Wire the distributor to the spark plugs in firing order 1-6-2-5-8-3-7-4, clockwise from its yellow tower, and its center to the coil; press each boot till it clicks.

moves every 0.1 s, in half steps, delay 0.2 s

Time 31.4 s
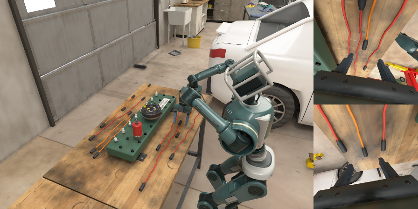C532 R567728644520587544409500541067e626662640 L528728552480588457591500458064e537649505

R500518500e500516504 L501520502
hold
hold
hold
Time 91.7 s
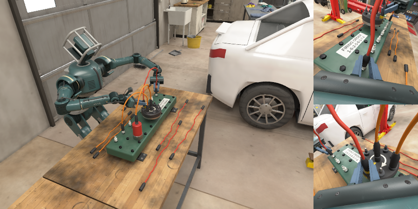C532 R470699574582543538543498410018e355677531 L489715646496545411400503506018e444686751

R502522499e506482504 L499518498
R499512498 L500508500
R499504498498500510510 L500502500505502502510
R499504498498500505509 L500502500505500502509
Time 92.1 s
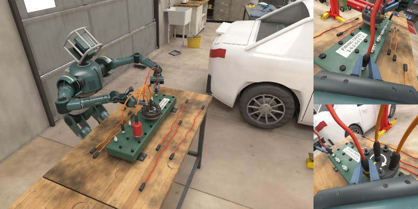C532 R470699574579547538544499410018e355676531 L489715646495548412400501506018e444685751

L500500500503500501500
R500498500
R497498499 L499500503
R486492493 L500492515
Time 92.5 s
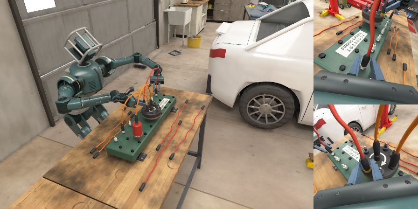C532 R470700574578549538544500410027e355675531 L489715646494550413400500507027e444684751

R470486487 L501484532502500499500
R453482488497498503500 L501478552505500498500
R445486494492496508500 L499482562510502498500
R452500515485492515500 L493494560520504496500
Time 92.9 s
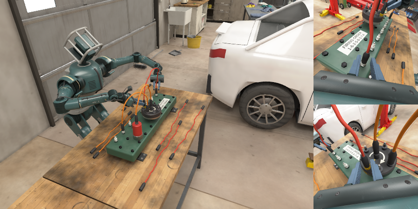C532 R466698572578550538544500410027e352674531 L489713650494550414400501507027e443683753

R464522538477490523500 L488510551530506493500
R470540561470486531500e536458517 L485524550540508491500e491474508
R466548572465484535500e552450525 L481534556547510488500e493472503
R462548578462484538500e563448534 L479532566551510486500
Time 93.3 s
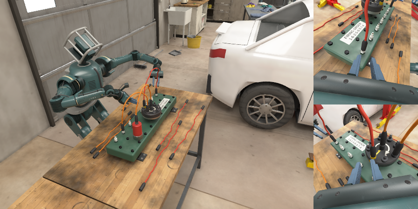C532 R456699577569564535549494413027e348671530 L488712662494564423401503510027e439681758

R458548578460484539509e570450541 L477530573552510488509
R458548578460482539500e580452552 L479530577552510488500
R459546577462482538500e585454563 L481528576552510488500
R459544577462482538500 L481526576552510488500
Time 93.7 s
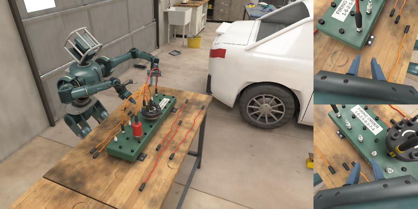C532 R448709592545587520562487422036e360661537 L483719676497587451402507519035e437676760

R459542577462482538500 L479524577552510488500
R459540575462484538500 L478522579553510488500
R459540575460484539500 L477520582553510488500
R459538577462482538500e582492621 L477522587551510486500
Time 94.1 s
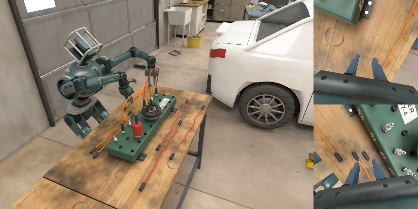C532 R440718608517598498575486435036e378653552 L479724692503599487404506528036e435674762

R461536576462482538500e573502627 L478522588551510486500
R464530572464482538500e563514630 L475514587551508486500
R467526569463484536500 L473508584549508487500
R474524560470488531500 L475508572542506490500
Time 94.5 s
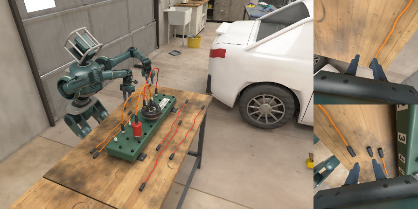C532 R432725624492595471585492448036e395651576 L474728711513596523407504536036e433674764

R481524546475490524500 L479512557532506493500
R490528526487494515500 L487520534520504496500
R495528513494496507500 L493524518510502498500
R499518503 L498518505
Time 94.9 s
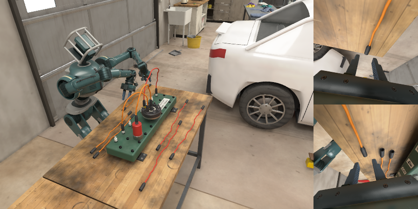C532 R427730635476584451590500456036e404657600 L469730724521585548409500541036e430677767

R500508500
hold
hold
R498510495503498497500 L503510507498500501500
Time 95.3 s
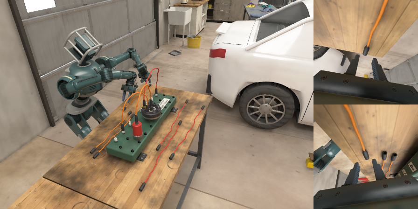C532 R426733636475583450590501457036e406661603 L469733726522584550409499541036e429678768

R494520485507498495500 L506522515495500502500
R491536475508496494500 L509538525493502503500
R489546470508496494500 L512546527492502501500
R490548476e500510476 L510548524
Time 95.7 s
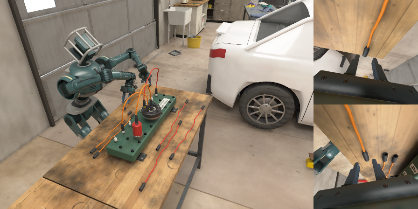C532 R426736634478585452591500458036e406661600 L470736728521585548409499541036e428679769

R493542484e502512490 L506544515
R496532491e504512498 L504534509
R498520495 L502522505
R499510498
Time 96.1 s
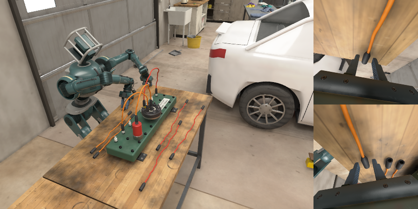C532 R424745629480587454592499460036e406663595 L471746732521587545409500542036e425682772

hold
hold
R500504500500500500464 L500504500501500502464
hold
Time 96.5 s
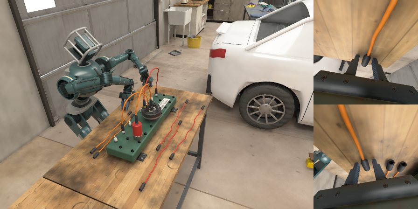C532 R424747629480587454592499460036e406664595 L472747733521587545409501542036e425683772

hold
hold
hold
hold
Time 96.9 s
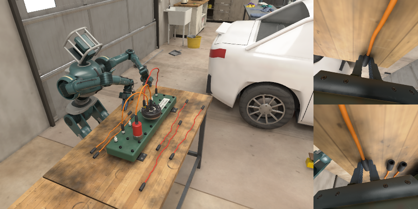C532 R424747629480587454592499460017e406664595 L472747732522586545409501542017e425682772

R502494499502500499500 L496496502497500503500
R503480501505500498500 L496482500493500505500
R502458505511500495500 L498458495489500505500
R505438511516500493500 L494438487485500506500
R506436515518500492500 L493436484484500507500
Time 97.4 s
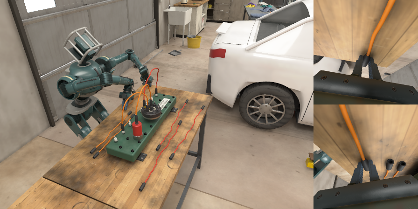C532 R424745629481587455592499460017e406663594 L472746733520588543409500542017e424683773

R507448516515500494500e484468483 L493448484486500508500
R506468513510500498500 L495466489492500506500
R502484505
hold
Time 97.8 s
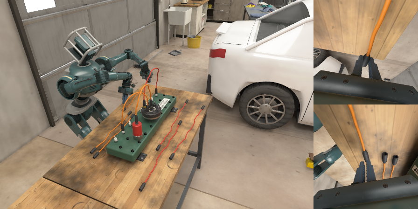C532 R425734632486593466592499460002e402656588 L470734730516593534409500542017e421682774

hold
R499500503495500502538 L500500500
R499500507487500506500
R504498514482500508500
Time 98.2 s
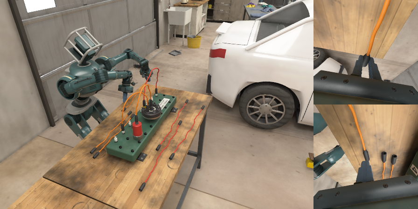C532 R425731633486594468592500460000e401655587 L470732729515593533409500542017e421682774

R510496518480500509500
R508506514485500506500
R502520505493500503500
R500518500
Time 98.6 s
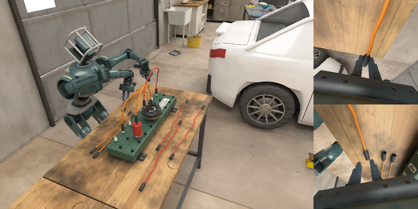C532 R426731635481589457592500460028e404656596 L470732729515593533409500542017e421682774

hold
hold
hold
R498510490500500500497
R496520480500500500497
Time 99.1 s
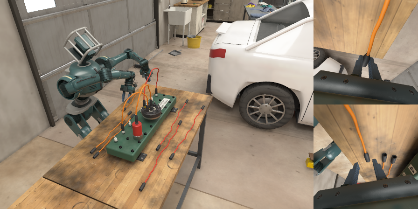C532 R426734636480587455591500460038e405659599 L470732729515593533409500542017e421682774

R490534467
R488542462e500510476
R489546470e502512484
R494542481498500501500
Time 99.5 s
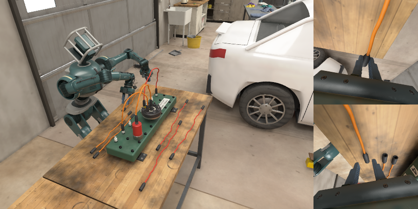C532 R425737632480587454592500460035e405660596 L470732729515593533409500542017e421682774

R495532489
R498522495500500500500
R499512498
hold
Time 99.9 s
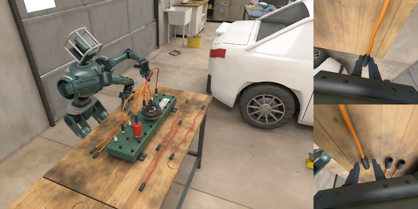C532 R424746627479586454592500460035e406663594 L470732729515593533409500542017e421682774

hold
R500504500501500502465
hold
hold
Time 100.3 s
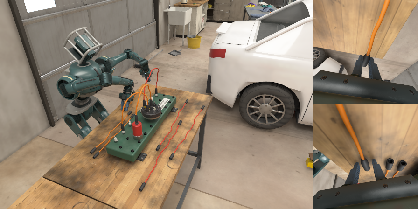C532 R424747627480586454592500460035e406664594 L470732729515593533409500542017e421682774

hold
hold
hold
R496502502
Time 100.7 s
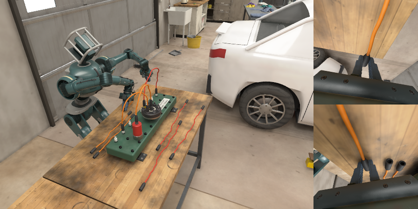C532 R424747627480586454592499460017e406664594 L470732729515593533409500542017e421682774

R497490503504500500500
R499474507509500496500
R506452515515500494500
R511440526518500492500
R513446529516500493500
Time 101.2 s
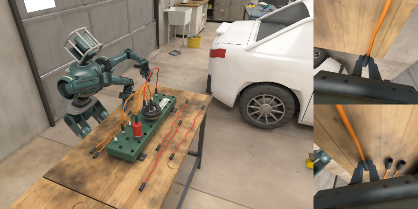C532 R424745628481588456592500460017e405662592 L470732729515593533409500542017e421682774

R511460526511500495500e490476498
R506478515506500499500
hold
R501500502
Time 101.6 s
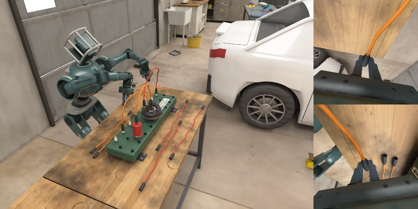C532 R426734633485593466592500460017e403657589 L470732729515593533409500542017e421682774

hold
R499500498501502497500 L499498498
R499494483504504494500 L499494483493494499500
R501486462508510488500 L498488461486488497500
